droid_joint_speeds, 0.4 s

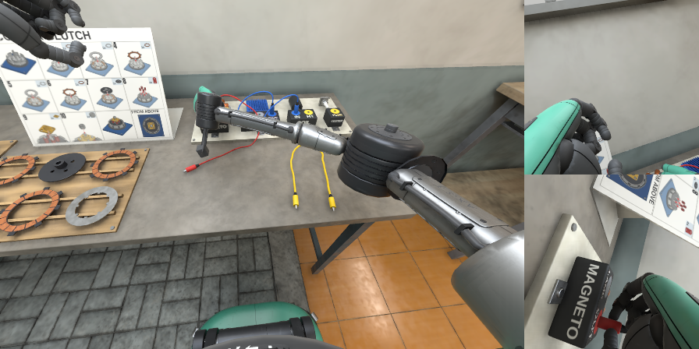R joints 81 4 -82 67 11 -58 4, 701 64 69, 70 -47 -53, 56 83 0, 3, tips 16 33 107, 19 58 109, 7 45 63, -10 43 56, -22 42 51. L joints 35 38 12 128 57 -69 28, 525 229 311, 55 -51 -66, -78 -2 -63, 14, tips 17 -26 106, 17 -67 108, 7 -43 74, -10 -40 66, -21 -39 59. Torso joints 222. Base. Head -6 42. Camera 147 -9 407, 63 -8 -77, -10 -99 2

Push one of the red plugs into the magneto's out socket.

[0.00, 0.01, 0.00, 0.05, 0.00, -0.03, 0.00, 0.83, 0.000, -0.030, 0.000, -0.003, 0.029, -0.003, 0.000, -0.003, 0.015, 0.000, -0.008, 0.008, 0.000, 0.000, 0.000, 0.00, 0.00, 0.00, 0.01, 0.00, 0.00, 0.00, 0.85, 0.000, 0.000, 0.000, 0.000, 0.000, 0.000, 0.000, 0.000, 0.000, 0.000, 0.000, 0.000, 0.000, 0.000, 0.000, 0.000, 0.000, 0.000, 0.000, 0.00, 0.00]
